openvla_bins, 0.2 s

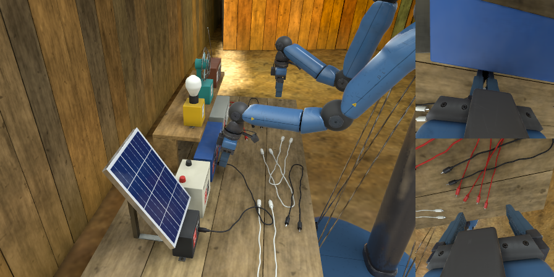R 347 -236 1585, 1 86 51, 17 -51 84, 94. L 59 90 1249, -22 81 54, 16 -51 84, 12. Base. Camera 769, -1 -86 -51

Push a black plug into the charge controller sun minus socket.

128 128 128 128 128 128 255 124 127 128 128 128 128 0 128 128 128
